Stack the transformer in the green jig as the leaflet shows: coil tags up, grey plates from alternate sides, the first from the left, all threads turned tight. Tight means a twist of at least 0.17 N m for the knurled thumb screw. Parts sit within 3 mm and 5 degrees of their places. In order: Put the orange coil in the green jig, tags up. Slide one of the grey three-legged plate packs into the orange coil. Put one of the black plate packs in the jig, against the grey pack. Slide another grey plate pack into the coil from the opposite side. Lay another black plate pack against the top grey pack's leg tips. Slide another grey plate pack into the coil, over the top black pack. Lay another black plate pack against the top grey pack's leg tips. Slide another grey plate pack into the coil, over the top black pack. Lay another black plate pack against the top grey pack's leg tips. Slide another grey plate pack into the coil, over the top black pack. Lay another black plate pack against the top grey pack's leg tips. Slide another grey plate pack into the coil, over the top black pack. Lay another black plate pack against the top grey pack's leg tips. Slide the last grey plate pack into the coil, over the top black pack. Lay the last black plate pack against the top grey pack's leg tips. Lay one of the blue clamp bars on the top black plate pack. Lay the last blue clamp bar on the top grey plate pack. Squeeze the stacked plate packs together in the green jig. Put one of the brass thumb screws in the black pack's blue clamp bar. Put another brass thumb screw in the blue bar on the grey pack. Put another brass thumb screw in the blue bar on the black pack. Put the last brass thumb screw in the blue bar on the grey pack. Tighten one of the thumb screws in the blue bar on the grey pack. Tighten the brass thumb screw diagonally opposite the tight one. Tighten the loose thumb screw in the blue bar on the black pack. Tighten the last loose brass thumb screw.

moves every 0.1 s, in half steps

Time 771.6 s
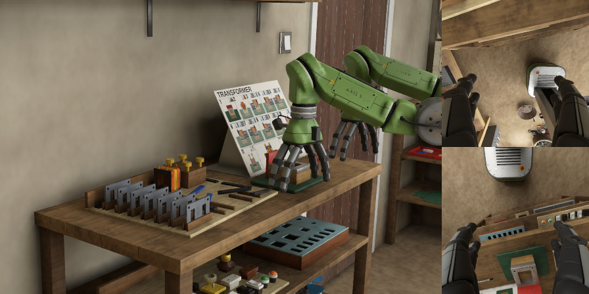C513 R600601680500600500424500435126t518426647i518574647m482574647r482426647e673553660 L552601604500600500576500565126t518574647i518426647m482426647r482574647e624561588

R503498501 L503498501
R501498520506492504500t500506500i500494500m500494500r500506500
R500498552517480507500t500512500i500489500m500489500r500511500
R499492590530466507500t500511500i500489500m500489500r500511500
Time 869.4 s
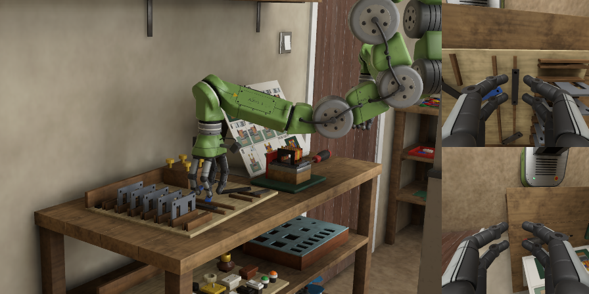C513 R632603796492599490441487420022t518481646i518519647m482519647r482481646e647563729 L498618637500600500445500417024t518520646i518480647m482480646r482520646e573567626

R581488530518500486500 Lt500500501
R564490523514500488500
R544492516511498490500
R526496507
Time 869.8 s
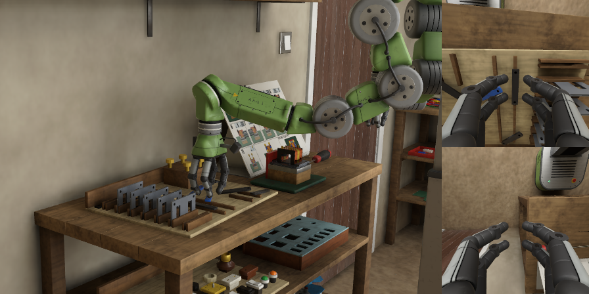C513 R644602801499600499441499419022t518481646i518519647m482519647r482481646e650566729 L498618637500600500445500417024t518520647i518480647m482480646r482520646e573567626

hold
R502498499502500499500
hold
hold
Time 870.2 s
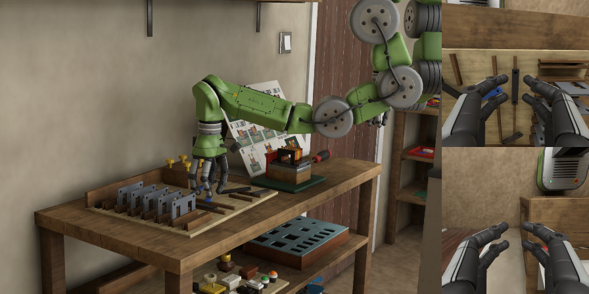C513 R645601801500600500441500419022t518481646i518519647m482519647r482481646e650567729 L498619637500600500445500417024t518520647i518480647m482480646r482520646e573567626

hold
hold
R501498497 L501500497
hold
R501500497 L499500498
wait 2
L502504499
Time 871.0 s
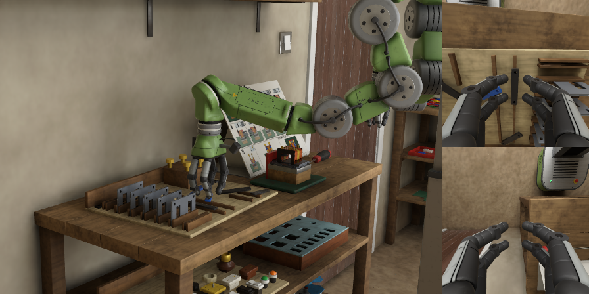C513 R645602801500600500441500419022t518481646i518519647m482519647r482481646e650567729 L497619637500600500445500417024t518520647i518480647m482480646r482520646e573567626

L501508497
L499514498
L497520499502500499500
L498522501
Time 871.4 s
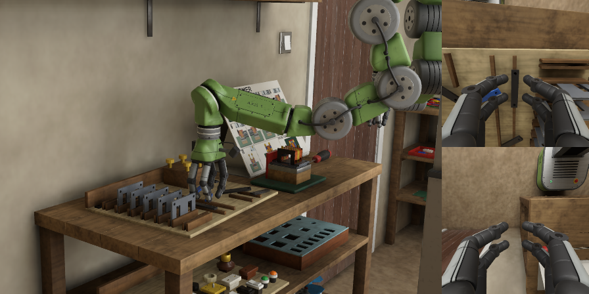C513 R645602801500600500441500419022t518481646i518519647m482519647r482481646e650567729 L497622637500600500445500417024t518520647i518480647m482480646r482520646e572568626

L500524500
L502520499
L501516497
L501510497
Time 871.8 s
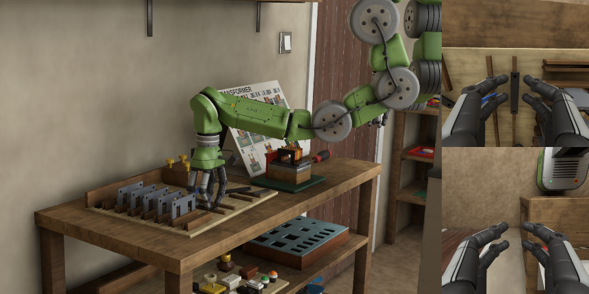C513 R645602801500600500441500419022t518481646i518519647m482519647r482481646e650567729 L497627637500600501445501417024t518520647i518480647m482480646r482520646e573570626

L502506499
hold
hold
hold
Lt500494500i500505500m500504500r500496500
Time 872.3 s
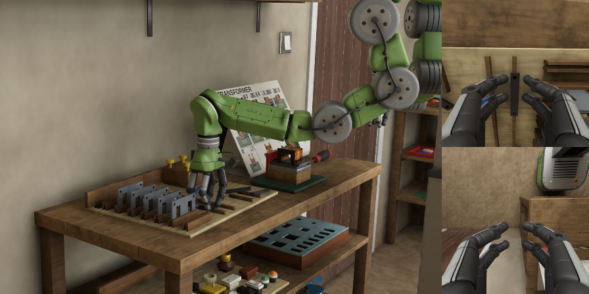C513 R645602801500600500441500419022t518481646i518519647m482519647r482481646e650567729 L497628637500600500445501417024t518520647i518480647m482480646r482520646e573570626

L501500497
Lt500494500i500505500m500504500r500496500
Lt500494500i500505500m500504500r500496500
Lt500494500i500502500m500504500r500496500
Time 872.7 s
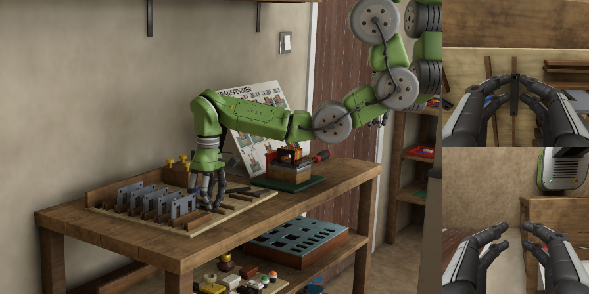C513 R645602801500600500441500419022t518481646i518519647m482519647r482481646e650567729 L497628637500600501445501417012t518513648i518485647m482484647r482515646e573570626

Lt500499499i500500499m500502500r500495500
L502500499i500500499m500499500r500495500
Lt500496499i500503499m500501500r500499500
Lt500488496i500515495m500514495r500489495
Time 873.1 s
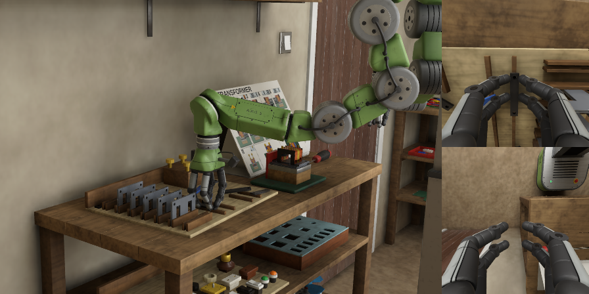C513 R645602801500600500441500419022t518481646i518519647m482519647r482481646e650567729 L497628637500600501445501417011t518512647i518484647m482484647r482513647e573570626

Lt500481491i500526488m500526487r500478488
Lt500484493i500522491m500522490r500481491
Lt500490495i500516493m500516493r500485493
Lt500489494i500517492m500517492r500484492
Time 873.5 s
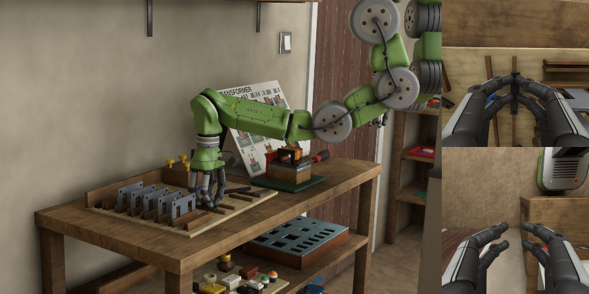C513 R645602801500600500441500419022t518481646i518519647m482519647r482481646e650567729 L497627637500600500445500417001t518506645i518490645m482489645r482509645e572570626

Lt500488494i500518491m500518491r500483491
Lt500487493i500519490m500519490r500482490
Lt500486493i500521490m500521490r500480490
Lt500485492i500522488m500522488r500479489
L502500499
L502494499t500484491i500524487m500524487r500477487
L501480497t500483491i500525486m500525486r500476487
L501462497t500482490i500526485m500526485r500475485
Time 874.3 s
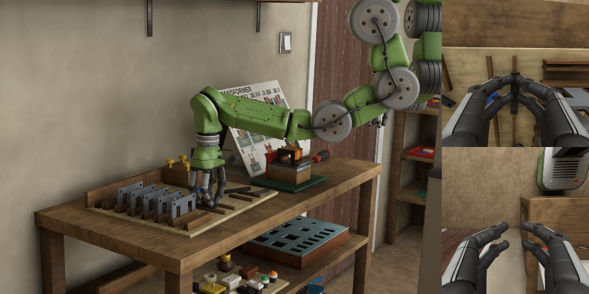C513 R645602801500600500441500419022t518481646i518519647m482519647r482481646e650567729 L497625637500600501445501417001t518506645i518490645m482489645r482509645e573569626

L502448499t500481489i500527484m500527484r500474484
L504440498
L501440497
L501448497
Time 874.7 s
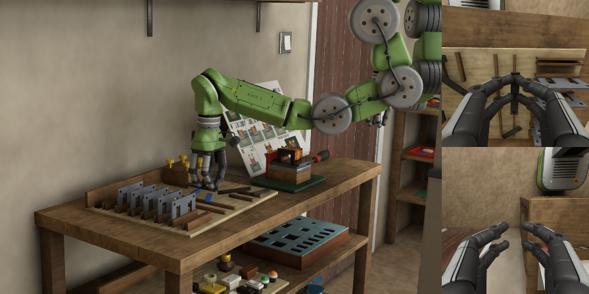C513 R645602801500600500441500419022t518481646i518519647m482519647r482481646e650567729 L497613637500600501445500417001t518506645i518490645m482490645r482509645e572564626

L501460497
L500472500
L500482500
hold
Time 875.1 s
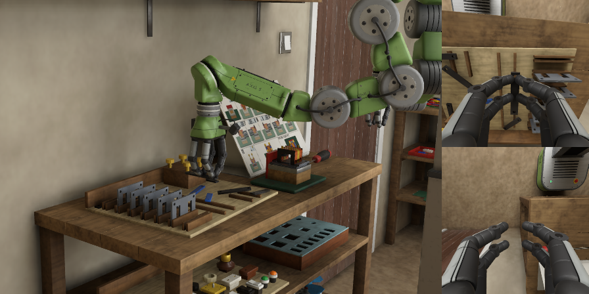C513 R645602801500600500441500419022t518481646i518519647m482519647r482481646e650567729 L497606638500600501445501417001t518506645i518490645m482490645r482509645e571561626

hold
hold
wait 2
B500504500
B500515500
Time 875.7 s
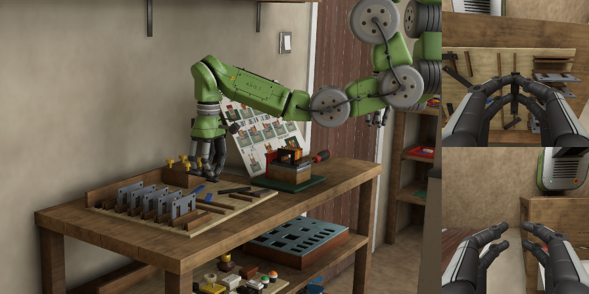C513 R645602801500600500441500419022t518481646i518519647m482519647r482481646e649567729 L497606637500600500445501417001t518506645i518490645m482490645r482509645e571561626

B500529499
B500541499
B500548499
B500548500
